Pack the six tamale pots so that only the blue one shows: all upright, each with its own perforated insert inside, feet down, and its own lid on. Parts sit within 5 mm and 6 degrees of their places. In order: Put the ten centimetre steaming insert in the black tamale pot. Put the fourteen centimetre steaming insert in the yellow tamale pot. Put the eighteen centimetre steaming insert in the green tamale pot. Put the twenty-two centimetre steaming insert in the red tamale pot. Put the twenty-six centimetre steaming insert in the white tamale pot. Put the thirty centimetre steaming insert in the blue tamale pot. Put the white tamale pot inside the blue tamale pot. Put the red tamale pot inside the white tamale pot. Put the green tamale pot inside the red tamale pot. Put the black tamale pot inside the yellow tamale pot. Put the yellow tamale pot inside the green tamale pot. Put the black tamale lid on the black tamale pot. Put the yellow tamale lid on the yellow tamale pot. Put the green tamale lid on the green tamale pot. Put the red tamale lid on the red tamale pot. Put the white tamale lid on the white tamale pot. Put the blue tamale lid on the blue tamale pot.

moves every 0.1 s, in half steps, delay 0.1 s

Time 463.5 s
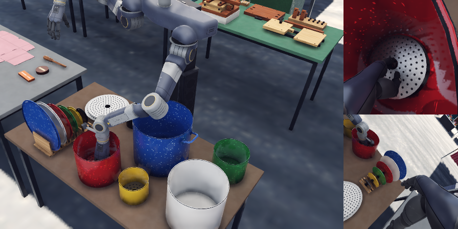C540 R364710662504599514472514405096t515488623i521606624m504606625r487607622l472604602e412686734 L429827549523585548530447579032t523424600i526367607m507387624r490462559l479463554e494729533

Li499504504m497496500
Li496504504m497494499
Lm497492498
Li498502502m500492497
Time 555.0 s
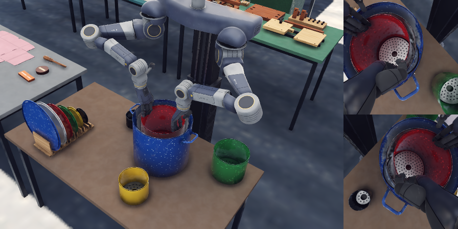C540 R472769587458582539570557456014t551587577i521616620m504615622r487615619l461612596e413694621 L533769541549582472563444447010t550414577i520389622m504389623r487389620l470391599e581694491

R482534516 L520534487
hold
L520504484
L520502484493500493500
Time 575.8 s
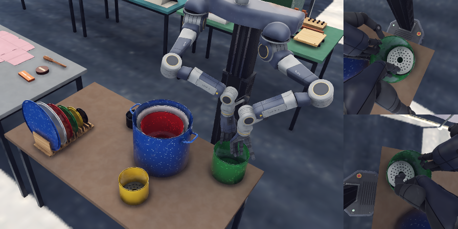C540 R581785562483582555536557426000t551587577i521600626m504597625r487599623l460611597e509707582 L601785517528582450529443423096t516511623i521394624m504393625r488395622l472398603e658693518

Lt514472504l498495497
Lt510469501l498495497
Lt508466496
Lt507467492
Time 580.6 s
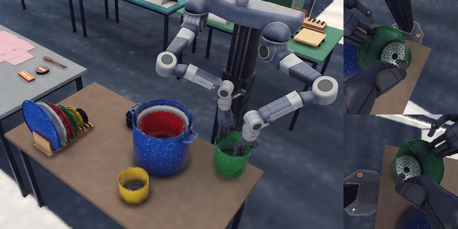C540 R578781570483584552537555425008t551586577i521610622m504609623r488610621l460612596e503707585 L604781510526585454529448420009t550413577i520389622m503389624r488391621l470392599e662690520

R492400527e488450490 L511394476r500514503
R492394527511500503500e489450491 L509386478e514428509
R488392528e489448494 L508384479r501514503e511428512
R479392530e483448499 L499386482e503432509
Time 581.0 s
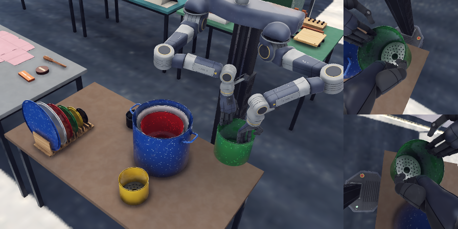C540 R578758570484584552537554425008t551587577i521610622m504609623r488610621l460612596e500696583 L604759509525585454529448420009t550413577i520389622m503389624r487390621l470391599e666677522

R466394534e474450508 L484390485r502514503e487436501
R449402537e463454519 L466396490e473460489
R432412542e452458531 L451404494e463488478
R418422544 L436416499r502514503e445510464
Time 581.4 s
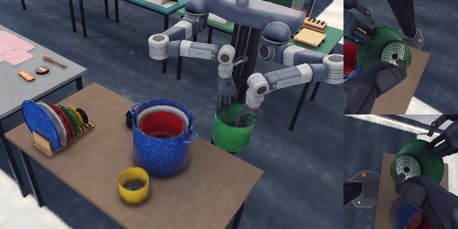C540 R571736572484584552537554424009t551587577i521611622m504610623r488610620l460612596e495684584 L597736511525585454529448420010t550413577i520389622m503389624r487390621l470391599e664665522

R408434548 L425430502e428512458
R399448550 L416444504e411510457
R391460553 L411454507r502514503
R386470554e432472600 L406466511r502514503e398476475
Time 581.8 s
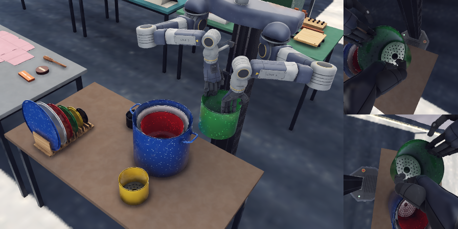C540 R552722577484584552537554424009t551587577i521611622m504610623r488611620l460612596e481678597 L579722515525585454528448419010t550413577i520388622m503388624r487390620l470391599e648668513

R385482556l499500500e438470610 L403478511490496498500m499513503e396470485
R385490556e450490613 L403486511e394478492
R384500554510500507500e458486619 L403496511r502514503e390488499
R384510554e469488619 L402506509e391498506
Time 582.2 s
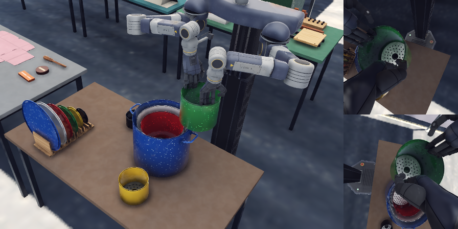C540 R529718583484584552537554425009t551587577i521612622m504610623r488611620l460613596e468675619 L555718522525585454529448420010t550413577i520388622m503388624r488390620l470391599e625664509

R385518553e479508613 L404516508r501513503e392506513
R386528551e489524603 L408526507e400512519
R389538549e497528593 L411536504e401518526
R401548546e500528579 L421548500
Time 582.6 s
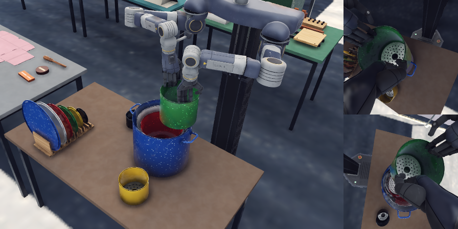C540 R506722589483584552537554425009t551587577i521612622m504610623r488611620l459613596e463676643 L532722528525585454529448420010t550413577i520388622m503388624r487390620l470391599e601666512

R418558541 L436556496
R441568536 L461566490
R464576528510500505500 L485576484
R481588523e507536513 L502588476490496498500
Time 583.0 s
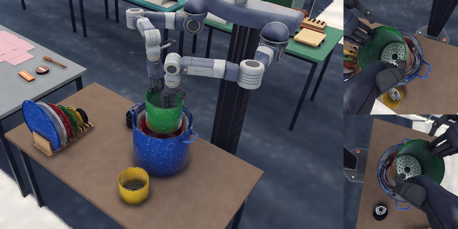C540 R491735593483583552537555425009t551587577i521612622m504610623r488611620l459612596e463684657 L517735532526585454529448420010t550413577i520388622m503388624r487390620l470391599e584673517

R489600521 L511602473
R492610521e512562507 L514610474
R492614521e515566505 L514614474
R492610521e514552503 L514610474
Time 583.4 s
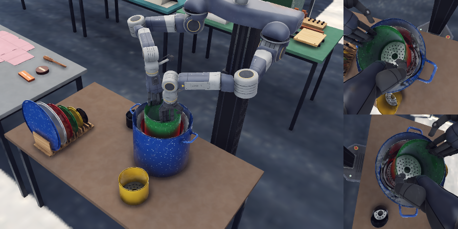C540 R490757593483583553537555425009t551587577i521612622m504610623r488611620l459612596e465696659 L516757532526585454529448420010t550413577i520388622m503388624r487390620l470391599e582685519

R492602521e513540499 L514602474
R492590521 L514588474
R492572521 L515568472
R492548521 L515546472
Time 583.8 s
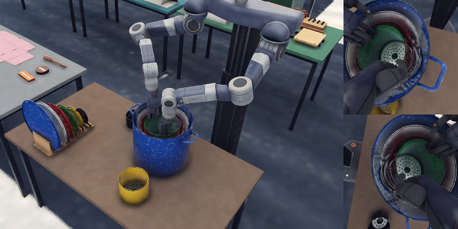C540 R490777593483583553537555425009t551586577i521612622m504610623r488611620l459612596e469706659 L516777533526585454529448420010t550413577i520389622m503388624r487390620l470391599e580696522

R492524521 L514522471
hold
hold
hold
R491506522 L514506474
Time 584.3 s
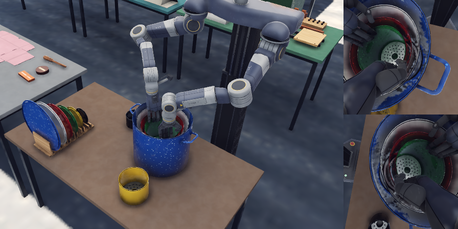C540 R490781593482583552537555425009t551586577i521612622m504610623r488611620l459612596e470709659 L516782532525585454529448420010t550413577i520389622m503388624r487390620l470391599e580700523

R489512524 L512512475
R489516524 L512514475
R491516522 L512514472
R492516521 L512514472
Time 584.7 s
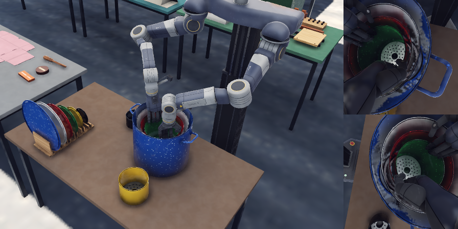C540 R490783594482583552537555425009t551587577i521612622m504610623r488610620l459612596e470710659 L516784533525585454529448420010t550413577i520389622m503388624r487390620l470391599e580701524

R489514521 L512512472490498498500
R489510521 L514508471
Lr502512503
R489508521511502506500 Lr501511503
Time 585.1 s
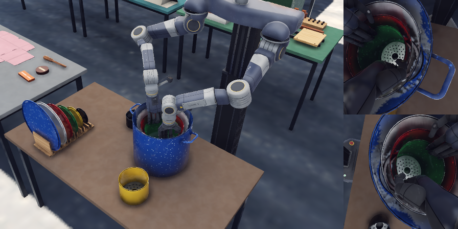C540 R490785594482584552537554425008t551587577i521611622m504609623r488609621l459612596e471711659 L516785533524585454530448420009t550413577i520390622m503389624r487391620l470391599e580702524

Lr501510503
hold
R491506517 L511506479
R505502490507500502500 L494500517494498497500r501510503e484494512
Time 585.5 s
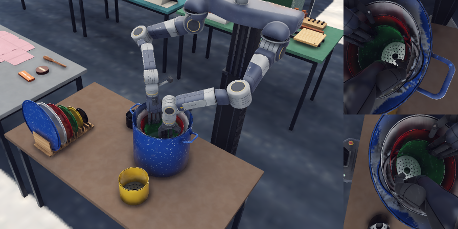C540 R490785593482584551537554424008t551587577i521610622m504609623r488609621l459612596e471711659 L516785533524586454530448420009t550413577i520390622m503389624r488391620l470391599e580702524

R515492464501500501500 L478492553500500500500r501510503e468494522
R514472468499500501500m500493501 L480472552m499507501r500506502
R507450490500498500500r500498500 L495450532499498501500i500501500m500503500r499497499
R494428511500492500500i500499500m500499500e484460507 L503428524499492501500r499493498
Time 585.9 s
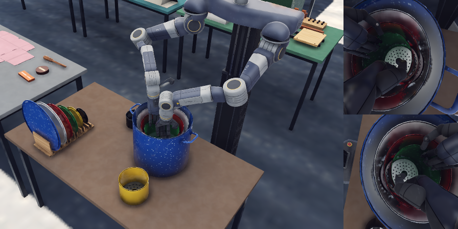C540 R492783588482584551537554424000t551587577i521600626m504598625r488599624l459612596e470712654 L512783541524586455530449419000t550413577i521400626m502401627r488401624l470391599e576701527

R485414522499484501500e482448519 L509414536499484501500m500501500
R475416532499476501500 L508416555500474503500r500496499
R467428541497470503500 L508426570500468503500e496462496
R463442545497466503500 L506440579500464503500e487464504
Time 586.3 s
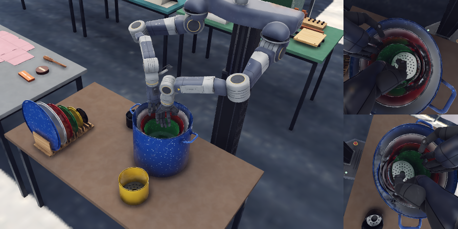C540 R488766592476584548545553429000t551586577i521599626m504597625r488598623l459611597e467702659 L513767549528586457540449424000t550413577i520404627m502402627r487394622l470391599e577692523

R463454545497464503500 L506454585498464504500e478470512
R463466543497464500500 L504466586498464504500
R466474543497464500500 L503474585498462504500
R469482540496464501500 L501482586498462504500
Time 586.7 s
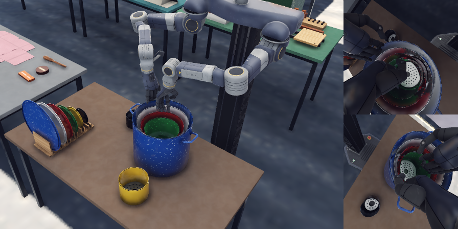C540 R479756601463586537562552441000t551586577i521599626m504597625r488598623l460611597e468694671 L514756567536586465560450438000t550413577i520404627m502402627r487393622l470391599e573686525

R470488539496464501500 L498488589498462504500
R472496540496464501500 L497494590497462503500e456492547
R475502540496466501500 L496500589497462503500e456488549
R476508539497464500500e521498538 L493508589498464504500
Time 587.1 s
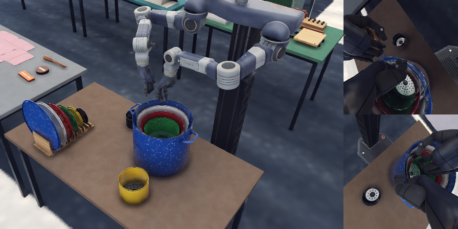C540 R472753610455586522576550458000t551587577i521599626m504597625r488598623l460611597e473692682 L513753587542587474576450458000t550413577i520404627m502402627r487393622l470391599e565684533

R478514537496464498500e523498533 L491516590497464503500
R478522537496464498500 L488524590497462503500
R482534539496464498500 L490534592497462503500
R483544538496466498500 L487544589497464503500
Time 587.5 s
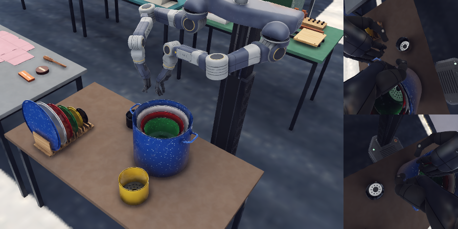C540 R466757617452587507585549479000t551587577i521599626m504597625r488598623l460611597e479692691 L511757607547587485585451482000t550413577i520404627m502402627r487393622l470391599e555684547

R486556535496466498500 L486556584497466503500
R489570529497470500500 L486570573497470503500
R493580525499474499500e514526506 L488580563497474503500
R497586520499480499500e510530499 L491588546497480503500
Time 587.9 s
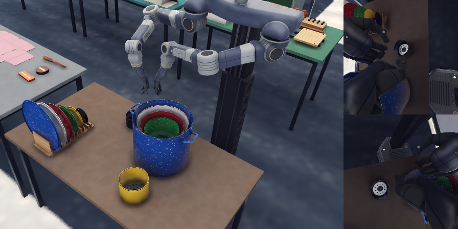C540 R462769625453588492588547499000t551587577i521599626m504597625r488598623l460611597e484697696 L507769626548587495588452506000t550413577i520404627m502402627r487393622l470391599e549692566

R497588514499486499500e509536495 L495590532500486503500
R501578507 L498578518500492503500
R503558503500498500500 L500558508
R504530502 L501532501
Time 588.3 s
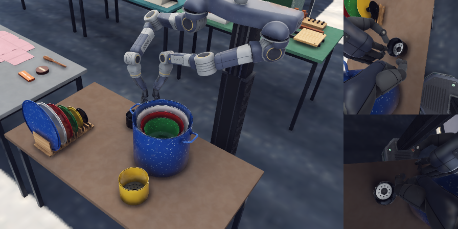C540 R461788628455588486588546508000t551587577i521599626m504597625r488598623l460611597e486704695 L505788634548588499587453516000t550413577i520404627m502402627r487393622l470391599e550702580

R504508502
hold
hold
hold
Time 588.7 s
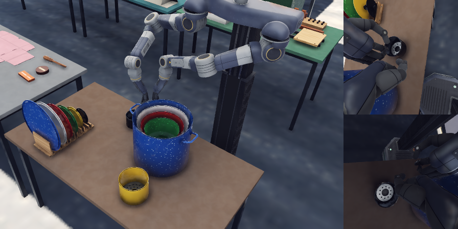C540 R461792628455588486588546508000t551586577i521599626m504597625r488598623l460611597e487706694 L505792634548588499587453516000t550413577i520404627m502402627r487393622l470391599e551704581

hold
R503498497 L504498499
hold
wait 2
Li501494498m502487498r499488496
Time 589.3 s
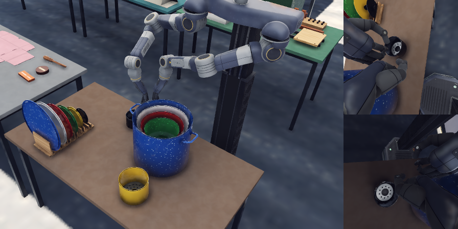C540 R461792627455588486588546508000t551586577i521599626m504597625r488598623l459611597e486706694 L505792634547588499587453516000t550413577i520404627m502402627r487393622l470391599e551704581

Lm502486498
Lt500500499m502486497
Li501494498m501491498
Lm500493499
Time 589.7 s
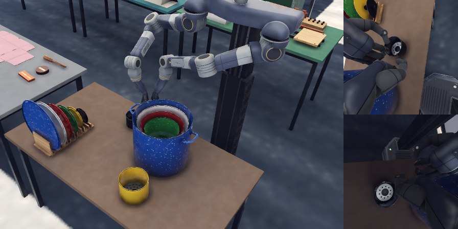C540 R461792627455588486588546508000t551586577i521599626m504597625r488598623l459611597e486706694 L505792634547588499587453516003t550413577i521403627m504387624r486382618l470391599e551704581

Lt499500499i500494498
Li500494498
Li500494498
Li500494498
Lt499501500i500494498
Li501494498
Lt499501499i501494498
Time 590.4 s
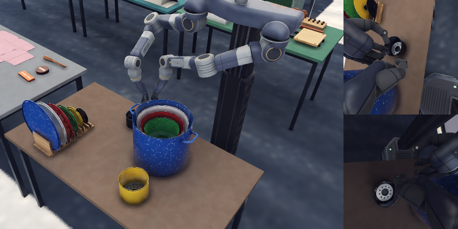C540 R461792627455588486588546508000t551586577i521599626m504597625r488598623l459611597e486706694 L505792634548588499587453516009t549414575i521398626m504382623r486382618l470391599e551704581

Ri500502500m500501501r500502500l506500500 Li501494498
Ri501513496m500512499r499514496l509498502 Lt502500501i500493497
Rm500514498l508498502 Lt502499502i500493497
Ri501510496m500513498r499514496l504499500 Lt502499502i500493497
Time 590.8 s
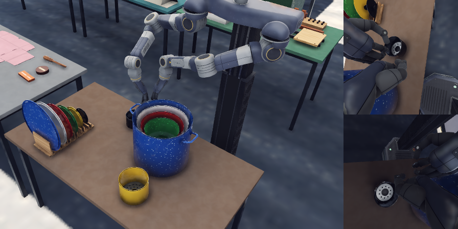C540 R461792627455588486588546508000t551586577i521603625m504600626r488602623l465610599e486706694 L505792634548588499587453516013t549414575i522392623m504382623r486382618l470391599e551704581

Ri501508496m500508499r499509497l502500500 Li500493497
Rm500506500 Li500495498
Rm500505500r500503499
hold
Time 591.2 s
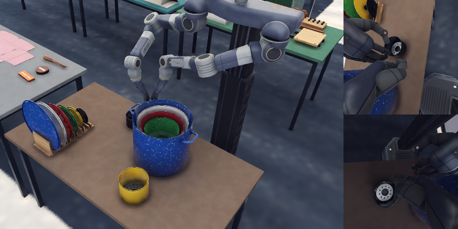C540 R461792627455588486588546508014t551586577i522616620m504615624r486617618l470608600e486706694 L505792634548588499587453516016t551414577i522384620m504382623r486382618l470391599e551704581

hold
hold
B503500497
B512500489
Rt499500499 B525500477
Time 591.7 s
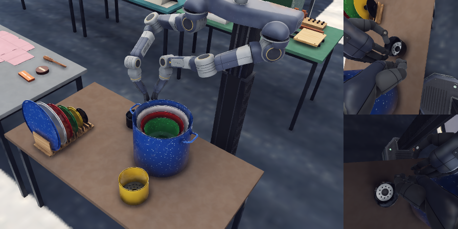C540 R461792628455588486588546508016t551586577i523617619m504618624r486618618l470609599e486706694 L505792634547588499587453516016t551413577i522383619m504382623r486382618l470391599e550704581

L499500496 B536500466
B544499458
B549499454
B550499453
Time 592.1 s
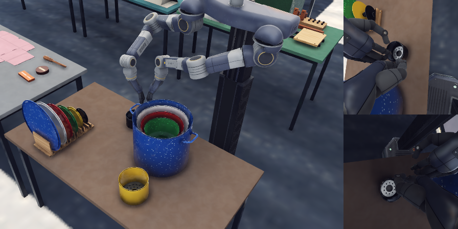C540 R453792629454588491588547500016t550586576i523617619m504618624r486618618l470609599e484706692 L497792631547588494588454508016t551413577i522383619m504382623r486382618l470391599e537704574

R503498503t499500499 B546499456
B539498462
B529499472
B517500484
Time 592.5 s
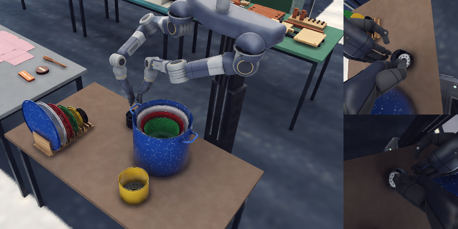C540 R440792631453588497588546488016t549586576i523617619m504618624r486618618l470609599e480706691 L484792627546588488588453496016t551413577i522383619m504382623r486382618l470391599e517704566

Rt499500499
Rt500499500
Rt502500501
Rt502500502
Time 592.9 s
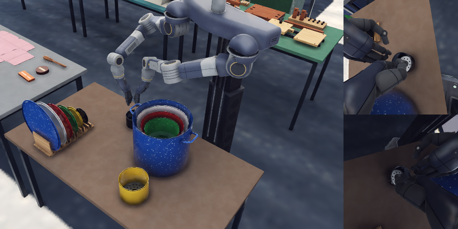C540 R438792633453588498587546485016t548586575i523617619m504618624r486618618l470609599e480706691 L482792627546588487588453494016t551413577i522383619m504382623r486382618l470391599e512704565

hold
Rt501500501
hold
hold
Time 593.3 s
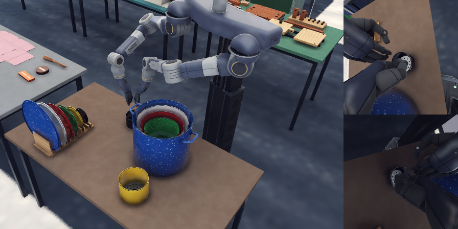C540 R438792633453588498587546485016t550586577i523617619m504618624r486618618l470609599e479706690 L482792627546588487588453494016t551414577i522383619m504382623r486382618l470391599e513704565

hold
hold
R501502499 L501502499
R501514499e499516499 L501514499e500516503
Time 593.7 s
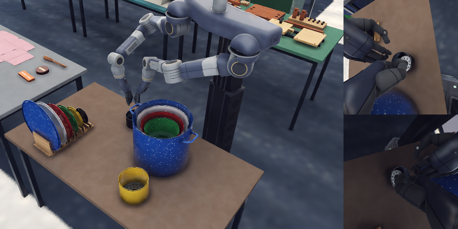C540 R438792633453588498587546485016t551586577i523617619m504618624r486618618l470609599e479706690 L482792627546588487588453494016t551413577i522383619m504382623r486382618l470391599e512704565

R501530499e500532500 L503530500e500532503
R503542500e500544500 L504542499e500544503
R503544500e500546500 L503544500e503546503
R503542500e500544500 L503542500e503546503
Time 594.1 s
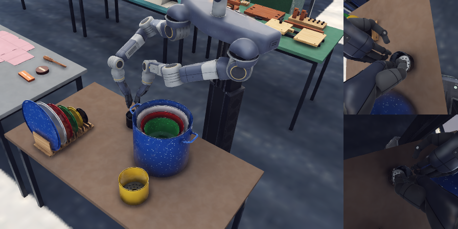C540 R438799633453588498587546485016t551586577i523617619m504618624r486618618l470609599e479712690 L482798627546588487588453494016t551413577i522383619m504382623r486382618l470391599e513710565

R503532500e500536500 L503532500e499536501
R503514500e500520500 L503516497e499520501
hold
L503498500
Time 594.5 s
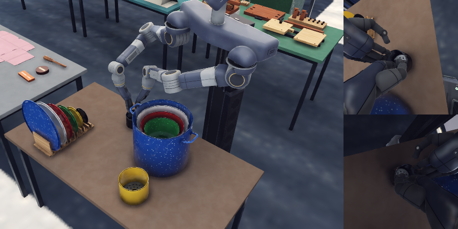C540 R438806633453588498587546485016t551586577i523617619m504618624r486618618l470609599e479720690 L482806627546588487588453494016t551413577i522383619m504382623r486382618l470391599e512718565

hold
hold
R504522499 L504522499
R507542499 L507542499
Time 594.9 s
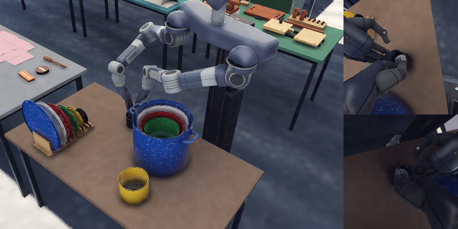C540 R438805633453588498587546485016t551586577i523617619m504618624r486618618l470609599e480720690 L482805627546588487588453494016t551413577i522383619m504382623r486382618l470391599e513718565

R506548497 L508548500
R501542499 L508544500
R492528500499498501500 L516532499
R481512504 L524516499
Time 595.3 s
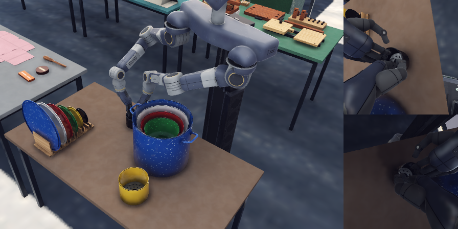C540 R438815633453588498587546485016t551586577i523617619m504618624r486618618l470609599e480725688 L483815627546588487588453494016t551413577i522383619m504382623r486382618l470391599e516723568

R474502505500500500500 L531508498
R476498503i500499501 L531506498i501501500
R479498504i500495503m500499500r499496501 L527504499i501505503r500503501
Ri500495503m500495501r499493503 Li502505503m500505501r499506502
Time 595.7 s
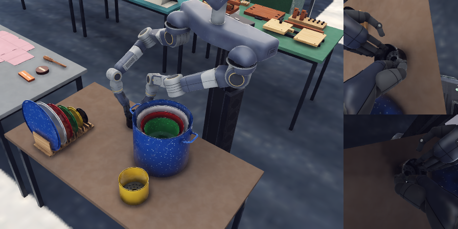C540 R434817633454589497588545486021t551586577i523623616m504621622r487623616l470609599e478726686 L487817627544589487589455494020t551414577i522377616m504379622r487377616l470391599e516725566

R487494504i500492505m500492502r498490504 L520502501i503505504m501509503r499508504
R487490504m500489503r498487506 L520498501i503509505m501512503r499512506e497494503
R487484504m500487504r498487506 L520492501i503509505m500514504r498513506
R487478504m501487504r498487506 L520486501
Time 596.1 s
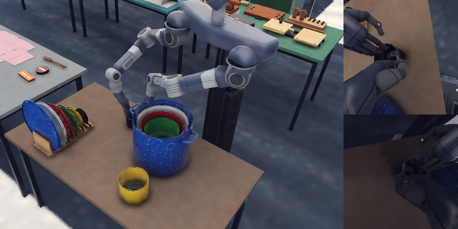C540 R434817633455589497589544486021t551586577i522623616m504621622r486622615l470609599e477726686 L487817627544589487589455493021t551413577i523376615m504379622r487377615l470391599e515724566

R486474502i500493504r498487506 L521482499r497514506
R484470504i500493504r498487506 L523478501i503507504
R486470505i500493504m502489504r499487506 L523480501i503508504r496514506
R484476507i500493504 L523484501i503508505m500511504
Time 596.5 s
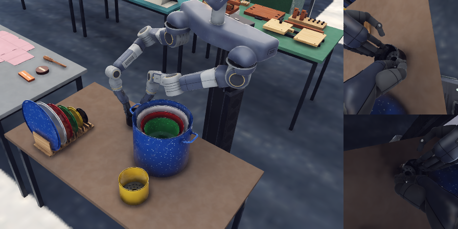C540 R434812633455589497589544487019t551586577i522622616m503619623r486621616l470609599e477724687 L487812627543589487589456493019t551413577i523378616m504381623r486379616l470391599e514721564

R484484504m503489504r499487505 L523492501
Ri500493504
Ri500493504r500487505 Li503509505
Ri500493504m502489503r500487505 Lm500511504r498514505
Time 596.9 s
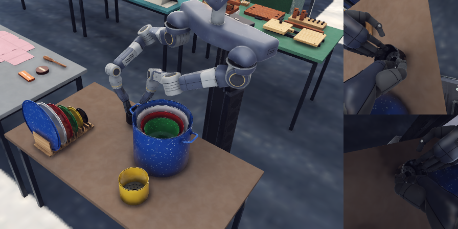C540 R435809633456590497589544487018t551586577i522621617m504619624r486620617l470609599e478722688 L486810627543589487590456493019t551413577i523378617m504381623r486380617l470391599e513720563

R483494505 L524500499
R477478502503504506500i500492504m501490502r499486505e487484498 L521482496500498492500m501511503
R469460496m500491502r498486505 L516462491502500490500m501509502r499513505
R457444483503506506500 L501448475i503508504m502507501
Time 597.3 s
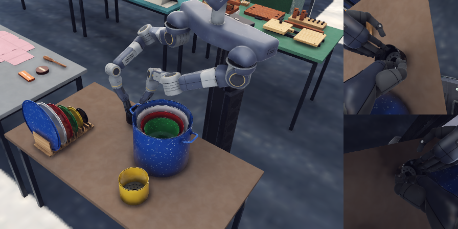C540 R435808633456590497589543487018t551586577i522621617m505619623r487620617l470609599e477721688 L486808627543589487589456493017t551413577i524380617m504382624r486381617l470391599e512719562

R444438470503508506500r497487505 L487444457500502492500m502506500e483470458
R432438454501510507500m500490503 L474446440499506493500m501505500r498513505e485468449
R424444445501510510500m500489503 L466450425499508493500m500506501r497513505e489474442
R424452439503512509500m501488503r498487505 L465458418499508493500m499506503e494478440
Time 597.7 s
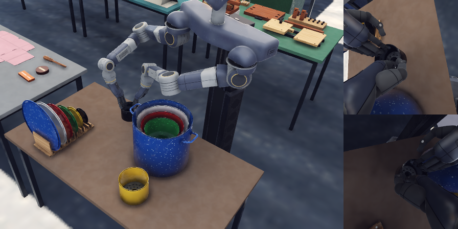C540 R427796625457590499589542484019t551586577i521621617m504619623r486620616l470609599e468717683 L479795618544589487589455490018t551413577i525379617m505381622r487380616l470391599e509712552

R426456435503512509500r498488505 L463464414499508493500m499507504r496513505e499482441
R429462433501512510500m502487504 L466470411499508493500m498507504r495513506e502486443
R430466431501514510500r499489505 L469472406499508493500m498509504e505488444
R436470429503514509500m503487504 L474476401497508494500m499510504r495513506e508490444
